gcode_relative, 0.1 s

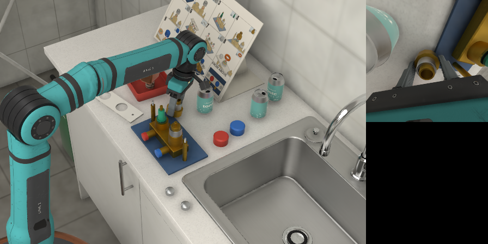R 543 325 26, -21 -12 -97, -53 -82 22, 53. Camera 318 -1035 1335, 13 70 -71, 99 -17 2

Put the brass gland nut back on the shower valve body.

G91 G1 X1.0 Y0.1 Z9.7 A1.3 B-2.6 C-0.5 S40.6
